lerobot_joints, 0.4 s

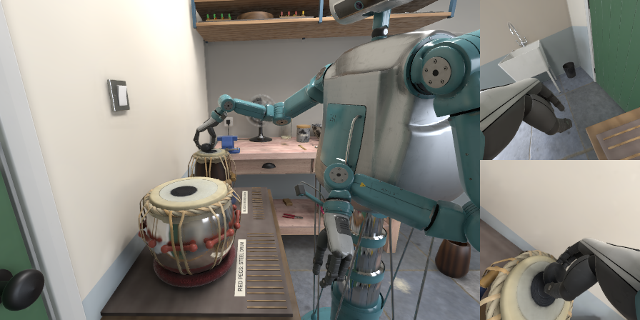R joints 35 55 -21 93 44 -72 27, 530 -444 296, 0 0 -100, 98 -21 0, 42, tips 17 18 124, 21 75 125, 5 74 125. L joints -13 18 -37 127 -38 -112 125, 270 238 139, 34 0 -94, 0 -100 0, 11, tips 15 -29 125, 15 -65 126, 6 -44 74. Torso joints 427. Base. Camera 482 638 526, -10 -96 -27, -99 11 -3
{"right_j1.pos": 34.6, "right_j2.pos": 55.4, "right_j3.pos": -20.9, "right_j4.pos": 93.1, "right_j5.pos": 44.2, "right_j6.pos": -72.2, "right_j7.pos": 27.3, "right_grip.pos": 43, "right_thumb_x.pos": 17.3, "right_thumb_y.pos": 17.8, "right_thumb_z.pos": 124.1, "right_index_x.pos": 20.8, "right_index_y.pos": 74.8, "right_index_z.pos": 125.3, "right_middle_x.pos": 5.2, "right_middle_y.pos": 73.8, "right_middle_z.pos": 124.9, "left_j1.pos": -12.7, "left_j2.pos": 18.0, "left_j3.pos": -37.4, "left_j4.pos": 126.9, "left_j5.pos": -38.5, "left_j6.pos": -111.6, "left_j7.pos": 125.0, "left_grip.pos": 11, "left_thumb_x.pos": 14.7, "left_thumb_y.pos": -28.6, "left_thumb_z.pos": 124.8, "left_index_x.pos": 15.4, "left_index_y.pos": -64.9, "left_index_z.pos": 125.6, "left_middle_x.pos": 6.4, "left_middle_y.pos": -43.7, "left_middle_z.pos": 74.4, "t1.pos": 427.3, "forward.pos": 0.0, "left.pos": 0.0, "turn_left.pos": 0.0}

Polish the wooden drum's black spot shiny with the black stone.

{"right_j1.pos": 24.8, "right_j2.pos": 61.3, "right_j3.pos": -16.9, "right_j4.pos": 100.5, "right_j5.pos": 46.4, "right_j6.pos": -69.7, "right_j7.pos": 31.0, "right_grip.pos": 28, "right_thumb_x.pos": 20.6, "right_thumb_y.pos": 59.3, "right_thumb_z.pos": 109.7, "right_index_x.pos": 20.2, "right_index_y.pos": 46.9, "right_index_z.pos": 116.8, "right_middle_x.pos": 4.8, "right_middle_y.pos": 59.5, "right_middle_z.pos": 121.0, "left_j1.pos": -12.4, "left_j2.pos": 17.7, "left_j3.pos": -37.5, "left_j4.pos": 126.7, "left_j5.pos": -38.5, "left_j6.pos": -111.8, "left_j7.pos": 124.8, "left_grip.pos": 11, "left_thumb_x.pos": 14.9, "left_thumb_y.pos": -28.6, "left_thumb_z.pos": 124.9, "left_index_x.pos": 15.3, "left_index_y.pos": -64.7, "left_index_z.pos": 125.6, "left_middle_x.pos": 6.4, "left_middle_y.pos": -43.8, "left_middle_z.pos": 74.5, "t1.pos": 427.0, "forward.pos": 0.0, "left.pos": 0.0, "turn_left.pos": 0.0}
